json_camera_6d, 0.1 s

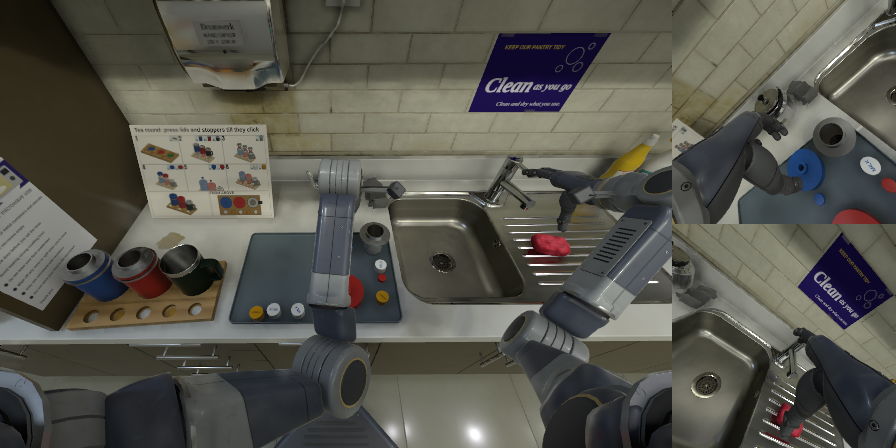R 483 -41 603, 0 49 87, -1 -87 49, 96, tips -12 -11 117, 26 138 102, 4 140 113, -16 134 108, -36 121 88. L 36 -23 655, 0 66 75, -13 75 -65, 68, tips 15 -5 125, 24 -88 125, 7 -88 125, -10 -40 66, -21 -39 59. Base. Head 0 49. Camera 651, 0 -66 -75
{"right": {"position": [0.483, -0.041, 0.603], "rotation": [-1.000, 0.011, -0.007, -0.013, -0.874, 0.487], "gripper": 0.096, "thumb": [-0.012, -0.011, 0.117], "index": [0.026, 0.138, 0.102], "middle": [0.004, 0.140, 0.113], "ring": [-0.016, 0.134, 0.108], "little": [-0.036, 0.121, 0.088]}, "left": {"position": [0.036, -0.023, 0.655], "rotation": [0.992, 0.096, -0.083, -0.127, 0.747, -0.652], "gripper": 0.068, "thumb": [0.015, -0.005, 0.125], "index": [0.024, -0.088, 0.125], "middle": [0.007, -0.088, 0.125], "ring": [-0.010, -0.040, 0.066], "little": [-0.021, -0.039, 0.059]}, "base": [0.000, 0.000, 0.000], "head": [0.000, 0.851]}

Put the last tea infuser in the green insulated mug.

{"right": {"position": [0.483, -0.041, 0.603], "rotation": [-1.000, 0.011, -0.007, -0.013, -0.874, 0.487], "gripper": 0.096, "thumb": [-0.012, -0.011, 0.117], "index": [0.025, 0.139, 0.102], "middle": [0.004, 0.139, 0.114], "ring": [-0.015, 0.133, 0.108], "little": [-0.036, 0.121, 0.088]}, "left": {"position": [0.087, -0.028, 0.665], "rotation": [0.988, 0.111, -0.106, -0.153, 0.745, -0.650], "gripper": 0.068, "thumb": [0.015, -0.004, 0.125], "index": [0.024, -0.088, 0.125], "middle": [0.007, -0.088, 0.125], "ring": [-0.010, -0.040, 0.066], "little": [-0.022, -0.040, 0.059]}, "base": [0.000, 0.000, 0.000], "head": [0.000, 0.850]}
